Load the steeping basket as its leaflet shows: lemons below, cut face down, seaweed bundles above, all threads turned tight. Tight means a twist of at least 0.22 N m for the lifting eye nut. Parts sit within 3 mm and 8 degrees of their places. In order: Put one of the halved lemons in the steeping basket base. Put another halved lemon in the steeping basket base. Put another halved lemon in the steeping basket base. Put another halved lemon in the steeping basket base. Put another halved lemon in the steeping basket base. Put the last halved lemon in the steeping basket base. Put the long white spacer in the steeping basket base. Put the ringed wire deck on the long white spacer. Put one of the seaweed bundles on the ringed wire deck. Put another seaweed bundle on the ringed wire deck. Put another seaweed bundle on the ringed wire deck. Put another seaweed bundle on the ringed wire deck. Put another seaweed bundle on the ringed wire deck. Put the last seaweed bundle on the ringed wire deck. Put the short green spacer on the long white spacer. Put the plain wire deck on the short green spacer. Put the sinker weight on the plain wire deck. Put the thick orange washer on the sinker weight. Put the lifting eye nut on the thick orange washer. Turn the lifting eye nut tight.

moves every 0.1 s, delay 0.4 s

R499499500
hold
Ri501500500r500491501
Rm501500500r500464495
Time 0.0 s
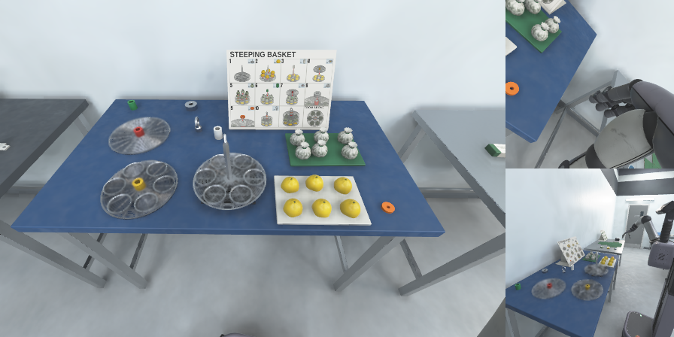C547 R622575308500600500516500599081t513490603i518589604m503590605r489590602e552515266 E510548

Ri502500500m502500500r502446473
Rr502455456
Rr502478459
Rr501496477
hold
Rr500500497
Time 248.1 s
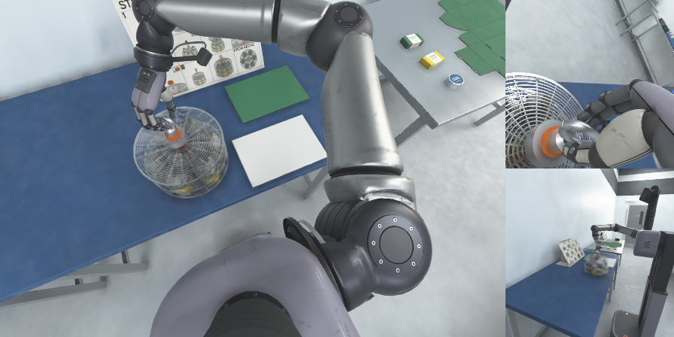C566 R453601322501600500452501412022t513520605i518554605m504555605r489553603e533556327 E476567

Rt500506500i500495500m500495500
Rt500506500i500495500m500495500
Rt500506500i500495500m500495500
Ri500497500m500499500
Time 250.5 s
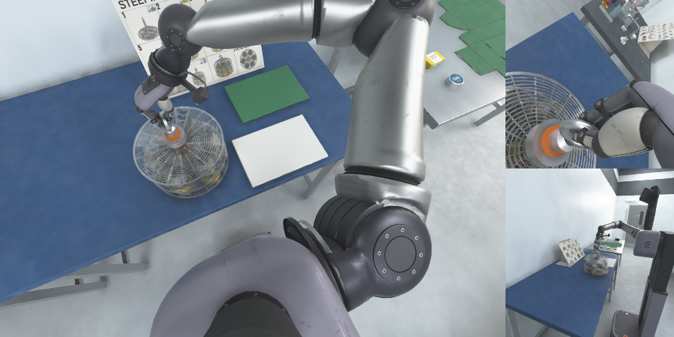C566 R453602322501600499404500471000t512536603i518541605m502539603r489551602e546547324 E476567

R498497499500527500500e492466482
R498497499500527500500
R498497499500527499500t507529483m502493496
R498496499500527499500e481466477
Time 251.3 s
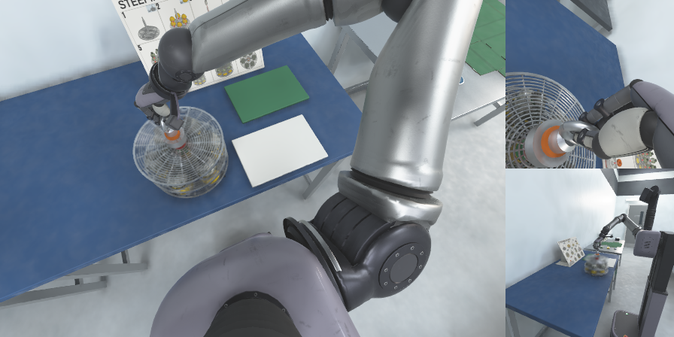C566 R452602322500600499403500524000t511536603i518540604m502539603r489553602e544529315 E476567

R499496500500528500500e479483481
R499496500500528500500e480486483
R498497499500528500500i498487494e479488485
R498497499500528500500
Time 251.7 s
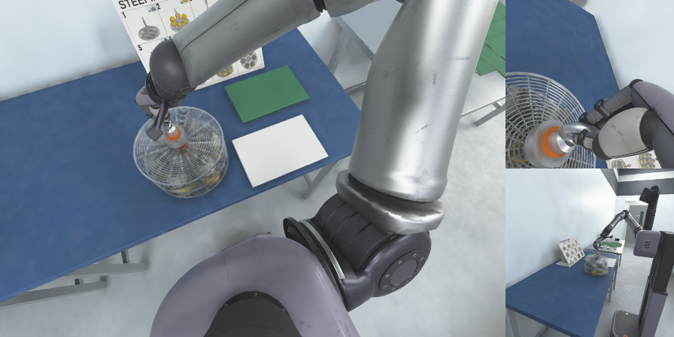C566 R452602322500600499413500549000t510535604i517540604m502540603r489554602e538521308 E476567

R498497500500527500500
R498497500500521500500
Rt512532482i499488493r500490496
hold
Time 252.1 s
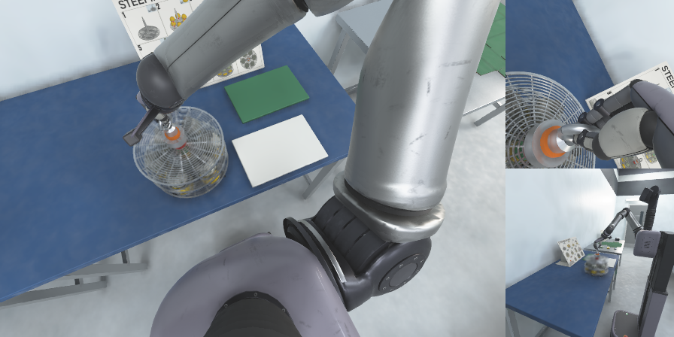C566 R451602322499600500432500574000t510535604i518539604m504541604r489556603e530515302 E476567

hold
Rt513532482i499490495m501490493r502491497
R500497499499502499500
hold
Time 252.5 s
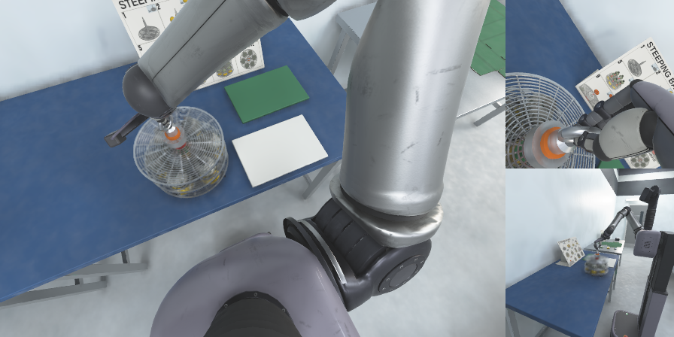C566 R451602322499600500444499583000t508534604i517538604m504541604r489556602e526514299 E476567

hold
Rt514532482r501491497
Rt512525488i497492496m501492496r501493498
Rt504509498i499497499m500497499r500498499
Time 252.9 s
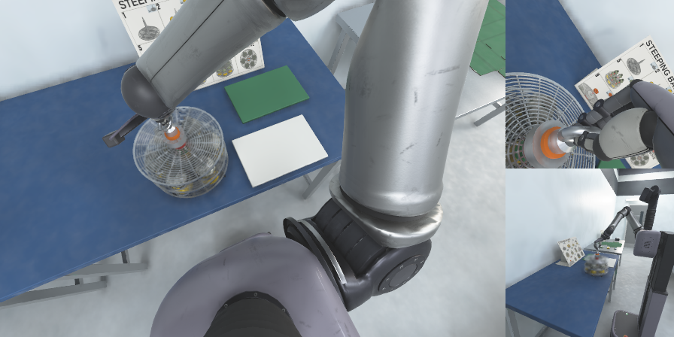C566 R451602322499600500445499584000t508534604i519538604m503541604r488556602e526514299 E476567

Rt499499500i500501500m500501500r500501500
Rt498498500i499502500m499502500r500503500
Rt500497499i501505500m499503499r500504500
Rt501497499m499504499r500504500
Rt504488500i500515501m499515501r501511500
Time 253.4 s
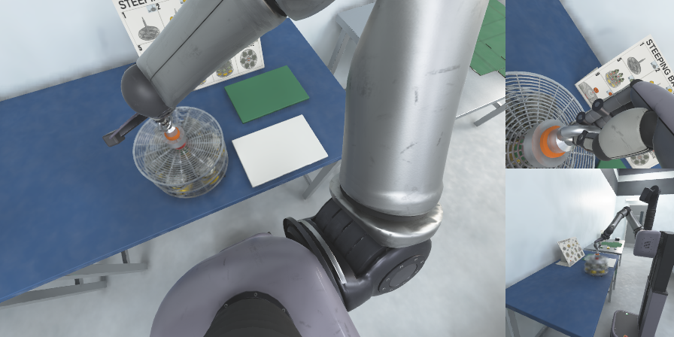C566 R451602322499600500446500584000t510534604i521539604m505542604r488556602e526514299 E476567

Rt506477500i499521501m499521500r501514501
Rt505480501i499519501m500521500r501513500
R501500500t502490500i498513500m500518499r501506500
Rt500499500i498506500m501506500r501500499
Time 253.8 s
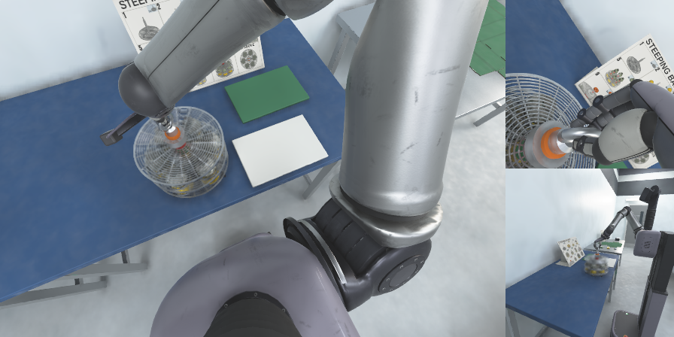C566 R451602322500600499446500584002t507530604i521543604m504545604r488560602e526514299 E476567

Rt500502500i498503500m500499501r500496500
R500498499t500498500i499506500m500500501r500499500
R500490499t500488500i499513500m500509501r500508500
R500480499t500481499i500521499m500519500r500516500
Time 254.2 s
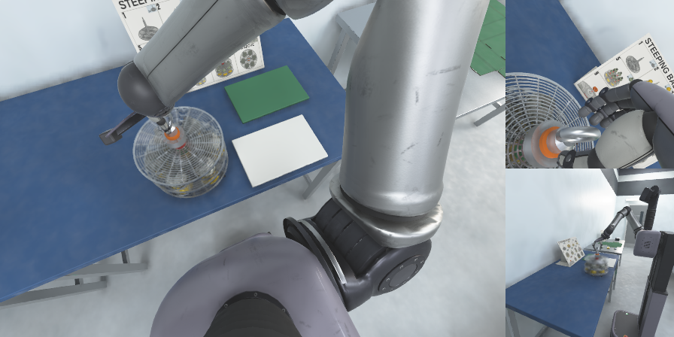C566 R451601322500600499447500585043t513510604i520563606m503568604r489574603e526514299 E476567

R501467498t500481499i500518499m500518500
R503457496e524493493
R511451490r500505500e533492490
R520449484r500503500e541493489
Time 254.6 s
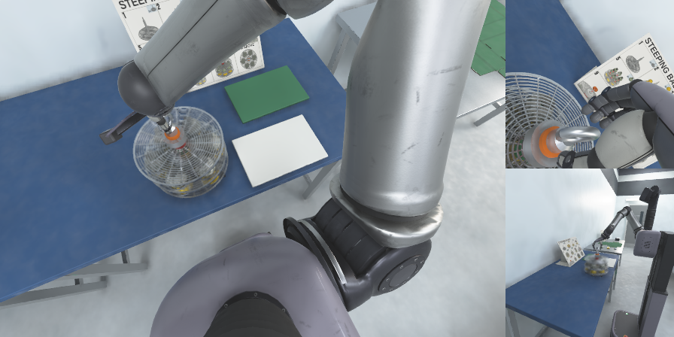C566 R451601322500600499447501585050t512508604i518571606m503571605r489573602e526514299 E476567

R528452477e549499494
R532455473e551507502
R530463475e545513508
R525472481e535514510
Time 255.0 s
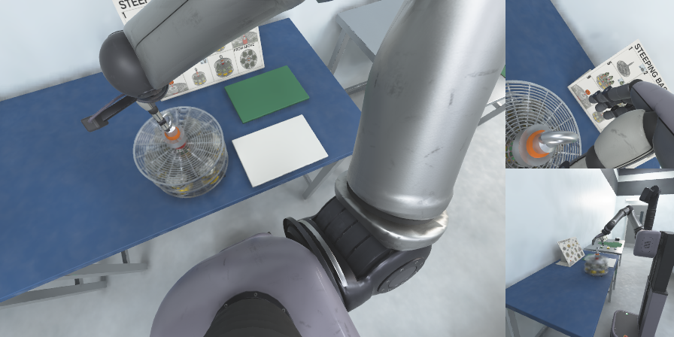C566 R452590322500600499447500585081t512490603i518589604m503589605r489588602e533512297 E476567

R516483488e522511508
hold
R502496497
hold
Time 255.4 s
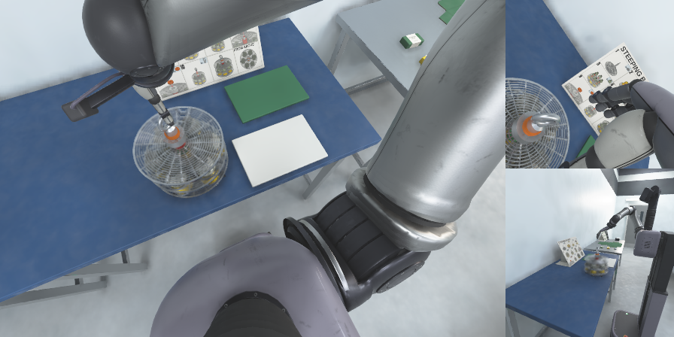C566 R461575315499600499447500585081t512490603i518589604m503589605r489590602e547512297 E476567

hold
hold
hold
hold
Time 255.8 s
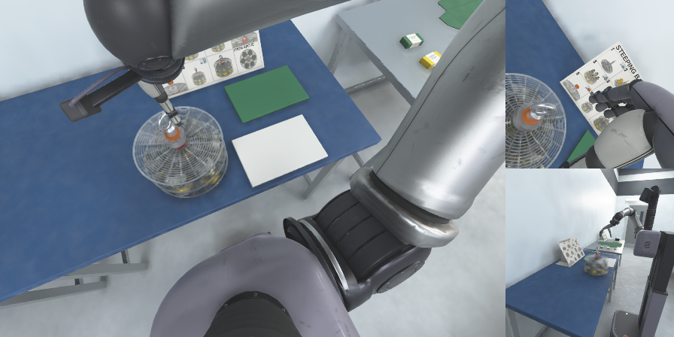C566 R465571312500600499447500585081t512490603i518589604m503589605r489590602e553515298 E476567

hold
hold
hold
hold
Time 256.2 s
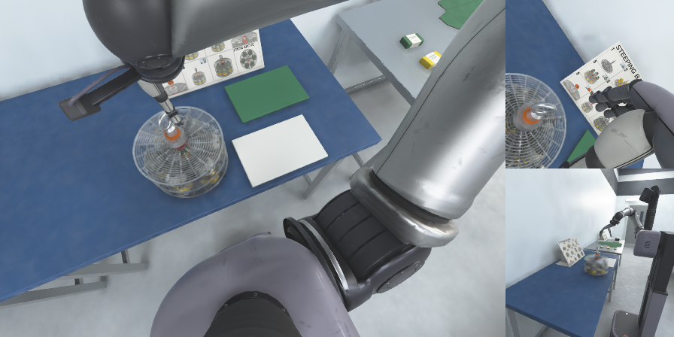C566 R465571312500600499447501585081t512490603i518589604m503589605r489590602e553515298 E476567

hold
hold
hold
hold
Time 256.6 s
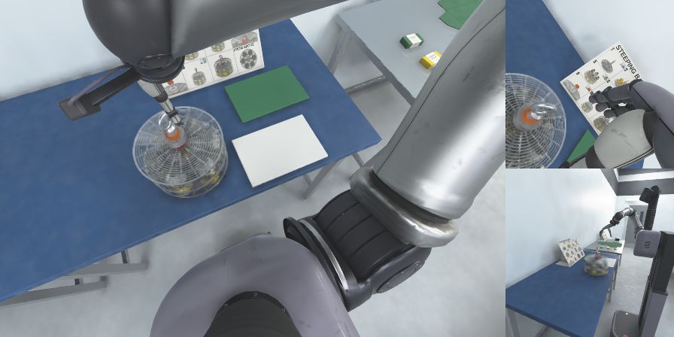C566 R465571312500600499447501585081t512490603i518589604m503589605r489590602e553515298 E476567

done
